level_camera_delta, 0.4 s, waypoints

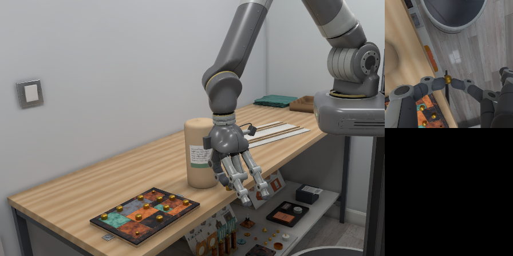R 75 434 902, 4 100 -3, 49 -5 -87, 10, tips 0 -19 158, 30 116 164, 0 14 160, -30 119 162. Base. Camera 510, -2 28 96, 100 5 0

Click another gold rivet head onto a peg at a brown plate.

R376500431499500502490t500502499i500500500m500498498r500501499 B500500500
